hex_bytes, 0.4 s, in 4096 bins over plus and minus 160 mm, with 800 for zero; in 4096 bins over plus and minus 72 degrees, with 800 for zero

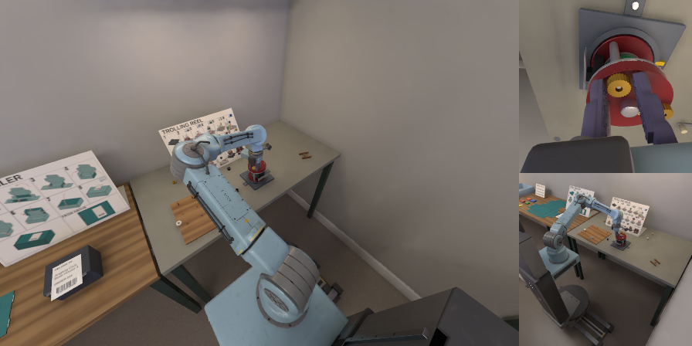R -18 597 646, 0 100 0, -85 0 52, 25. Base. Camera 1511, 0 70 72, 100 0 0

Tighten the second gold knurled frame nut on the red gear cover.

78283A7FD802803275A68800800800
